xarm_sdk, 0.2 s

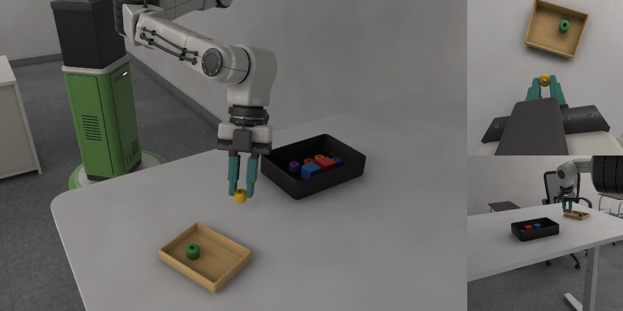R 558 -603 74, 1 -36 -93, -100 -5 0, 21. Camera 704 -1230 516, -22 84 -50, 97 25 0
arm.set_servo_cartesian([558.0, -603.2, 73.8, 179.8, -21.2, -87.3])
arm.set_gripper_position(193)

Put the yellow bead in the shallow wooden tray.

arm.set_servo_cartesian([555.7, -639.1, 76.3, 179.6, -22.3, -96.7])
arm.set_gripper_position(124)
